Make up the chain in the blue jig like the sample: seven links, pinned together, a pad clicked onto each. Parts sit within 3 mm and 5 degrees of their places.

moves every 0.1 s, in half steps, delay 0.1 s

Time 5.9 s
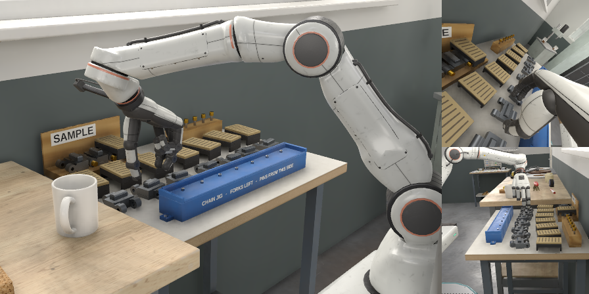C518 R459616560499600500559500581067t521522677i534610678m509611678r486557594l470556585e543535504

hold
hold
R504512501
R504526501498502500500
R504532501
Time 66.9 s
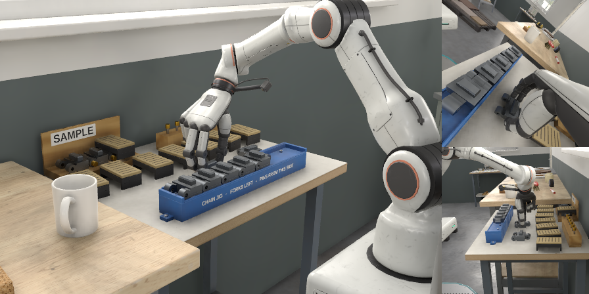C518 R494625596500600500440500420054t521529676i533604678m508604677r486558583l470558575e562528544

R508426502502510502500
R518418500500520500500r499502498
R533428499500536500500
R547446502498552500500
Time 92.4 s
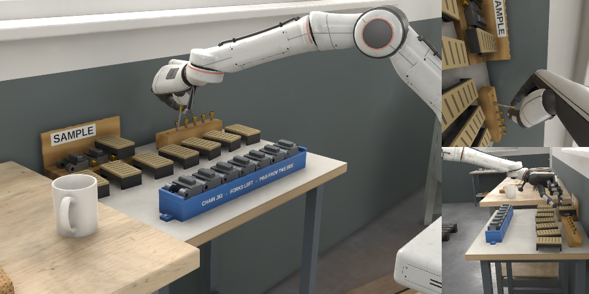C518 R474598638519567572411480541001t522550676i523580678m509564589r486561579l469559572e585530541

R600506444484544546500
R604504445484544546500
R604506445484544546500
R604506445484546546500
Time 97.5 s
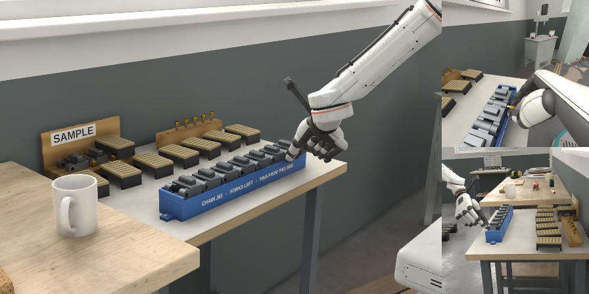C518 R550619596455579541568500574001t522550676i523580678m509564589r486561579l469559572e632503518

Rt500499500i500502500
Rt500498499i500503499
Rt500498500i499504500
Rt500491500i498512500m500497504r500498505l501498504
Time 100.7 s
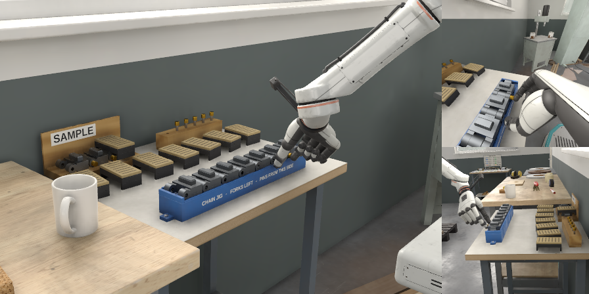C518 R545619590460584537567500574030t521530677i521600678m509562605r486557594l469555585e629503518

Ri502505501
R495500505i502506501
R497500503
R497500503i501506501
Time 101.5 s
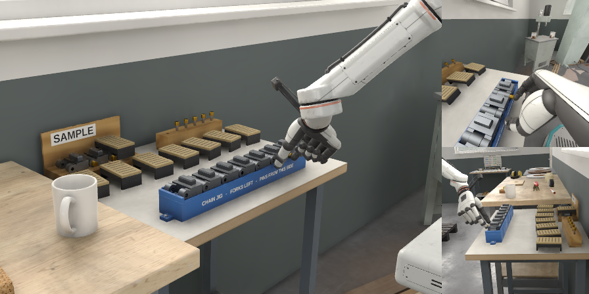C518 R545619589459583537566500575031t521530677i522603678m509562605r486557594l469555585e630503518

R502498498500496502500
R510498490501490504500
R518492484503486505500
R518472485i499499499
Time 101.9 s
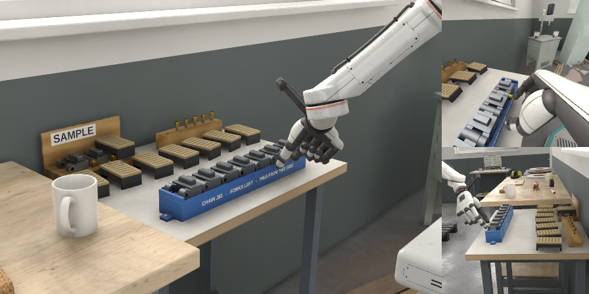C518 R546619588456582535563500578033t521530677i522607679m509562605r486557594l469555585e633503517

R508448493502496498500i499497499
R490432506504490491500i499497499
R471432518506482481500
R445454535512472466500
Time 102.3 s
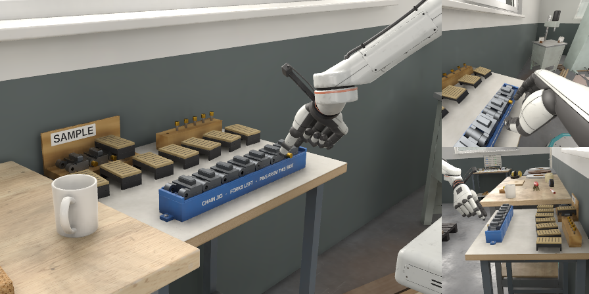C518 R545605588458584534554494584032t521530677i521604678m509562605r486557594l469555585e643502514

R424480549516462456500i500499500
R410496554519458453500
R410500554520458455500
R410502556520456455500
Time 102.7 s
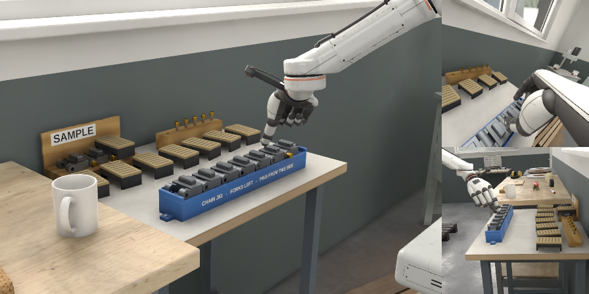C518 R530603597476591534526472593032t521530677i521604678m509562605r486557594l469555585e630503518

R412502554520456455500
R413504552520456455500
R413504550520458455500
R411504552520456455500
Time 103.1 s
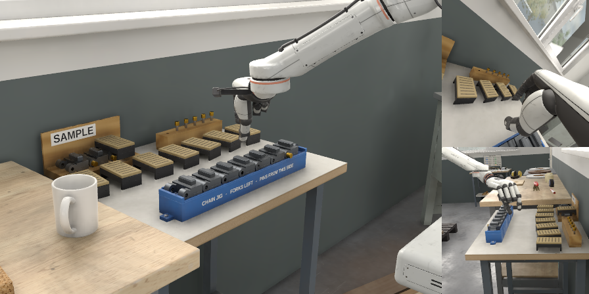C518 R510603611500590543477458588032t521530677i521604678m509562605r486557594l469555585e609510526

R413504552518456457500
R415506551518456457500
R415506551520454455500
R415506551520454455500
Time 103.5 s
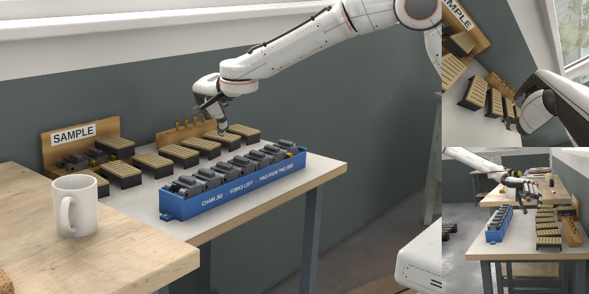C518 R494604621514583554441463572032t521530677i521604678m509562605r486557594l469555585e598517531

R417506551520456457500
R417506551520454457500
R419508550517456459500
R427508551516460463500
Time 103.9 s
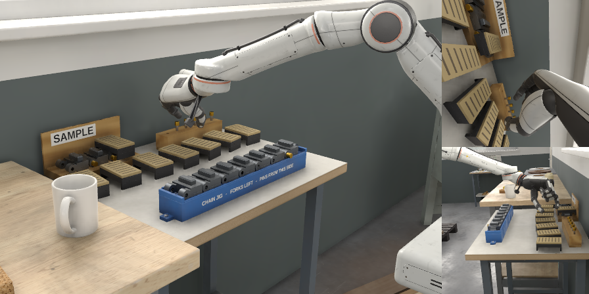C518 R476605633521568570412483544032t521530677i521604678m509562605r486557594l469555585e586529538

R441512552515464469500
R467518548510476482500
R491520541504488493500
R503514523
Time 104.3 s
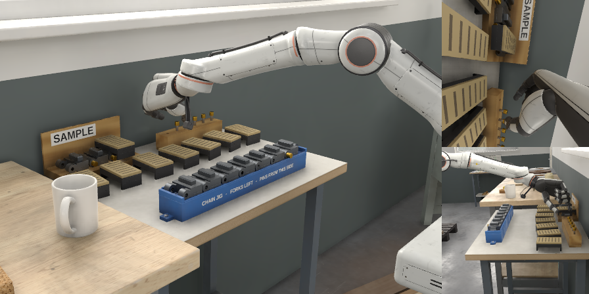C518 R465608645520558579403501524032t521530677i521604678m509562605r486557594l469555585e577543546

R503504507
hold
hold
R506504511502500502500t500503500i500497500
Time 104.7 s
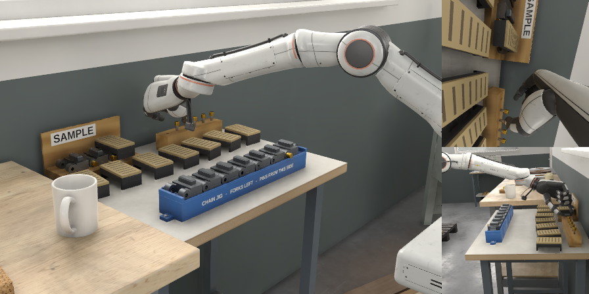C518 R465609646519558579403500523032t521530677i521604678m509562605r486557594l469555585e577543547

R509510523t500509500i500491500
R511516525t500512500i500488500
R511514525t500506500i500492500
R509512523t500503499i500496499m500500499r500500499l501500499
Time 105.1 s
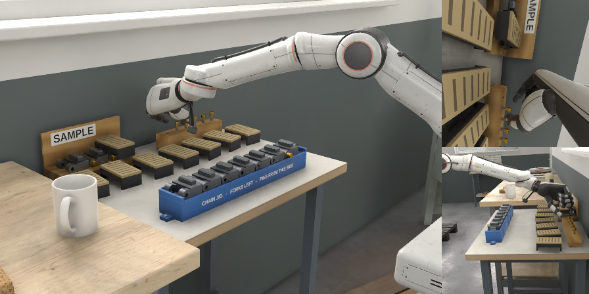C518 R467612650518557580403499523017t521540677i522594678m509562605r486557594l469555585e577544548

R508510520t500501500i500498500m500500501r499500500l501500500
R506506511t500499500m500500501
Rt500503499i500495499m500500499r500500499l500500499
Rt500501500i500498500m499500500r501500500l500500501
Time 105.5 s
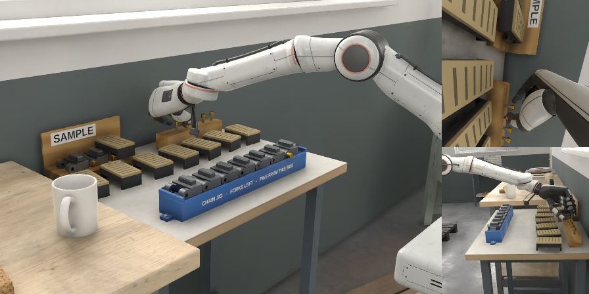C518 R467614654518557580403499523014t521541676i522590678m509562605r486557593l470555584e577546551

R502498500500502500500t500501500i500498500l501500500
Rt500504499i500496499m500500498r500500498l500501499
Rt500503500i500496500m501500500r499500500l500501500
Rt500503501i500497501m500500501l500500501
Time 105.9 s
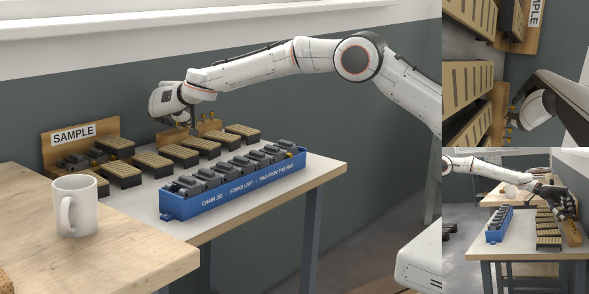C518 R467614654519557580403499524008t522545676i522586677m509562604r486557592l470556584e576547551

Ri500498501
Rt500503500i501495500r500500501
Rt500505500i501494500
Rt500505500i501494500
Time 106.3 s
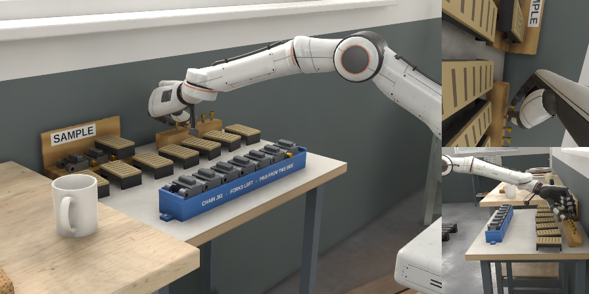C518 R467614654519557580403499524004t522547677i523583678m509562606r486557594l470555585e576547551

Rt500504500i500494500
Rt500502499i500496498m500500499r500500499l500500499
Rt500506498i501493497m500500497r500500497l500500497
Rt501510497i502490496m500499495r500500496l501501496
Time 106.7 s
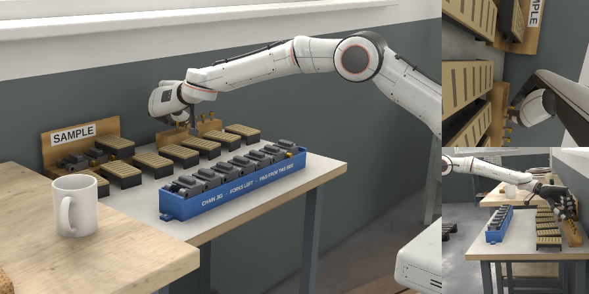C518 R467614654519557580403499524001t521548677i523580679m509562605r486557593l469556584e576547551

Rm500500495r500500496l501501496
Rt501511497m500500495r500500496l501501496
Ri501490497m500500496r500501496l501501497
Rm500500496r500501496l501501497
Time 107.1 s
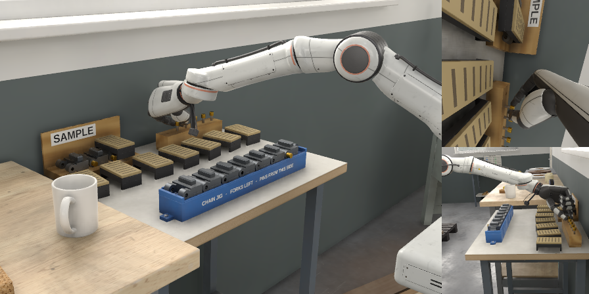C518 R467614654519557580403499524000t522549677i523579678m509562599r486557588l470557579e576547551

Rm500500496r500501496l500501497
Rm500500496r500501496l500501497
Rm500500496r500501496l500501497
R504496499m500500496l500501497
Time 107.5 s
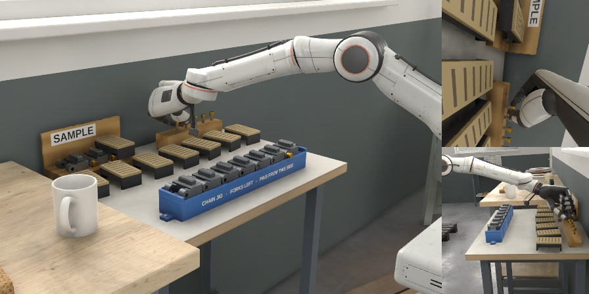C518 R467614654519557580403499524000t522549677i523579678m509562593r486558582l469558575e576547551

Rm500501496r499502498
hold
hold
R504474501m500501499r500502499
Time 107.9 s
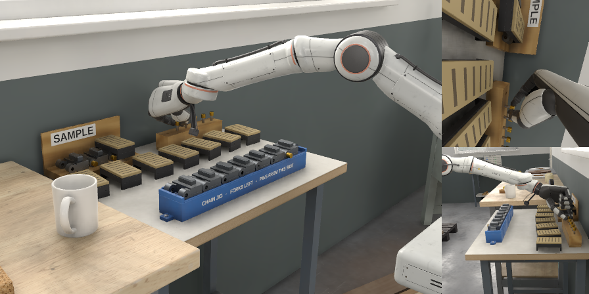C518 R468614654519557580403499524001t522549677i523579678m509563590r485560580l469559573e577546550

R505448497500500502500
R515424487498506508500
R530424476495514515500
R545448463490522525500
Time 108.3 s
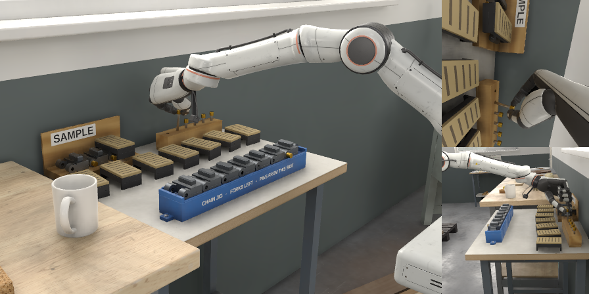C518 R469602652519559579404495527001t522549677i523579678m509564589r486561580l469559573e579542549

R558480449489528532500
R566500441488534536500
R576502433485540542500
R583506430484542546500
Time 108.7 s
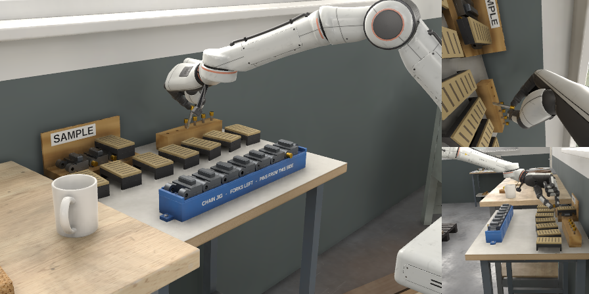C518 R484599638517572567419471551001t521549677i523579678m509564589r486561580l469559573e591524539

R586506427484544546500
R588508427482544545500
R588508427482544543500
R589508430482544543500
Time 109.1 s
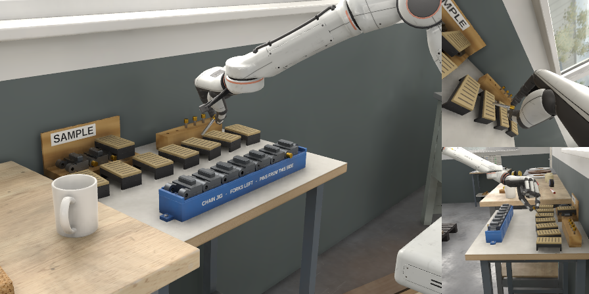C518 R502601622507584554453455576001t521549677i523579678m509564589r486561580l469559573e603514530

R588508427482544543500
R590510426480546545500
R588510427480544543500
R588510427482542543500
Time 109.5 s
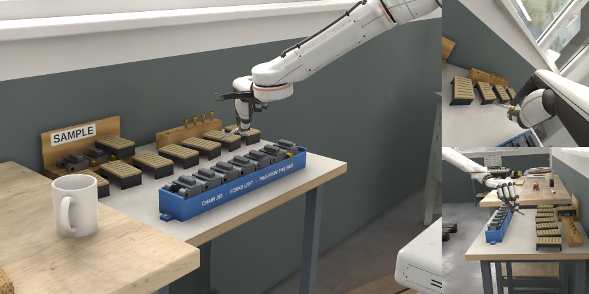C518 R517603607493589544490455589001t521549677i523579678m509564589r486561580l469559573e613508524

R588510427482544543500
R588512425482544543500
R588512425480542543500
R588514425480542545500
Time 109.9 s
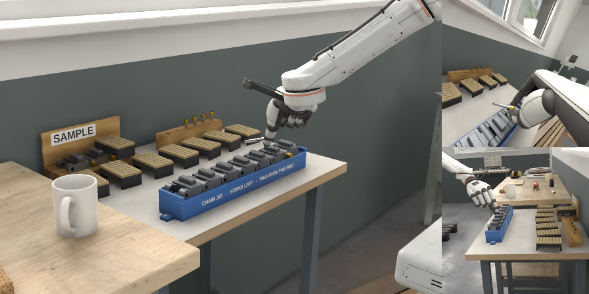C518 R535605591474588539532470590001t521549677i523579678m509564589r486561580l469559573e627503517

R588516425482542545500
R576526435483538539500
R548540459486528528500
R523552480490516516500
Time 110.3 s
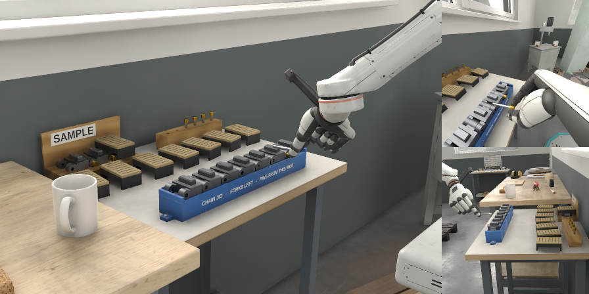C518 R550609576456581540562495578001t521549677i523579678m509564589r486561580l469559573e644502514

R502552498493506505500
R497538505496502499500
R497516505
hold
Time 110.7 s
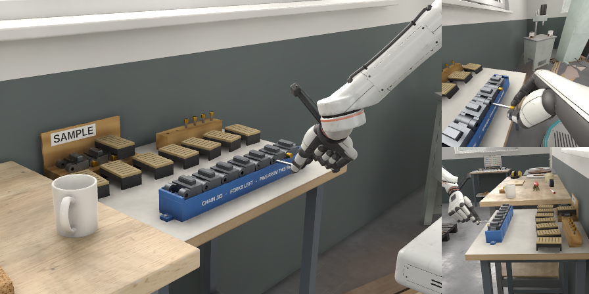C518 R551619575455580540566500575001t521549677i523579678m509564589r486561580l469559573e638502514

hold
R500498500500502500500
R498500500502502502500
R496500501
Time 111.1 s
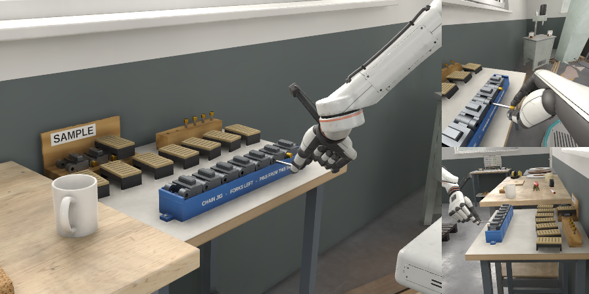C518 R551618575455580540567501574001t521549677i523579678m509564589r486561580l469559573e638502514

R495500505
R492498510
R489498512
hold
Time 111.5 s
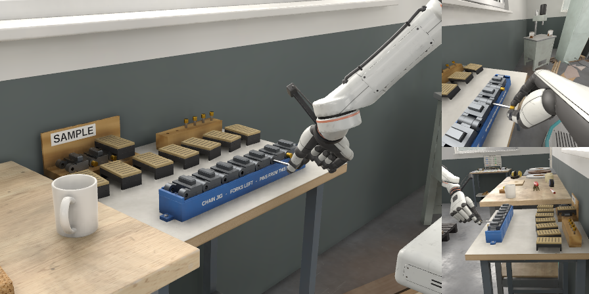C518 R549618577454579540567501574001t521549677i523579678m509564589r486561580l469559573e636502515

hold
R502500500502500500500
hold
hold
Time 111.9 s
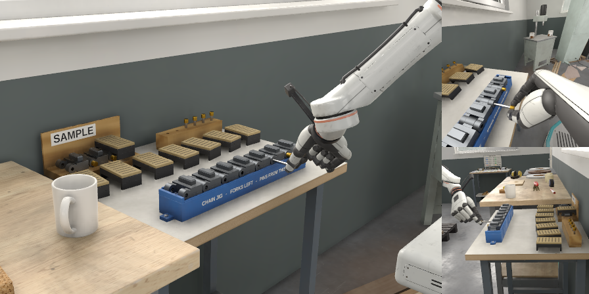C518 R548619577455579541567500575001t521549677i523579678m509564589r486561580l469559573e634502515

R502498500
hold
R497498505
R487498513
R477500521
R474500523
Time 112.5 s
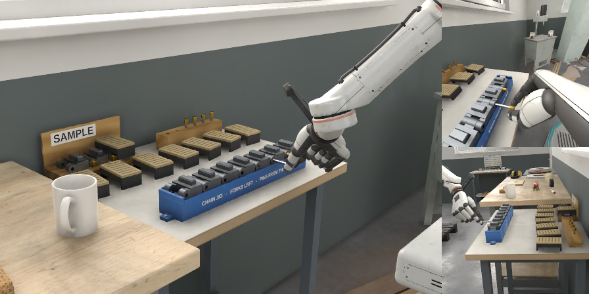C518 R547618579454579541567500574001t521549677i523579678m509564589r486561580l469559573e633503515

R474498523
R479498522
R484498517
hold
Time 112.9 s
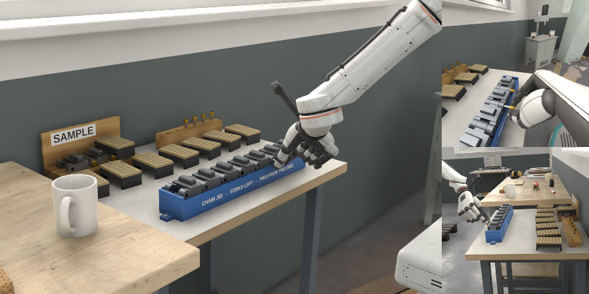C518 R541619584455579541567500574001t521549677i523579678m509564589r486561580l469559573e628503517

hold
hold
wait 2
R502500500
hold
